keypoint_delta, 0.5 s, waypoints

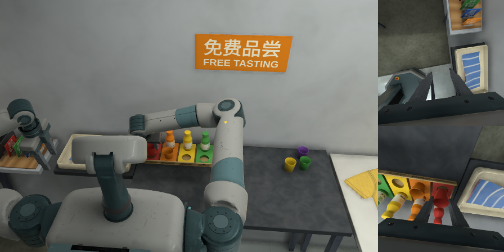R -184 1004 1089, 4 87 50, -100 0 9, 46. L -537 888 896, 2 98 18, 10 -18 98, 59. Base. Camera 1076, -1 63 77, 100 1 0

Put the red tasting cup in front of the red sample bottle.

R500514500496500501505500500 L500500500500500500500500500 B500500500
